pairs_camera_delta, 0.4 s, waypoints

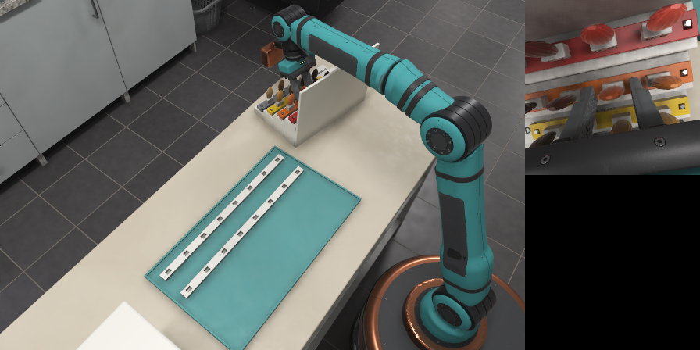R 126 -262 1391, 22 76 62, -75 53 -39, 38. Base. Camera 1096, 0 -58 -81

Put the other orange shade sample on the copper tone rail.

position x=-3 y=-57 z=-73 rotation rx=+1.2 ry=-0.7 rz=+0.5 grip=+40 | base forward=+0 left=+0 turn_left=+0.0
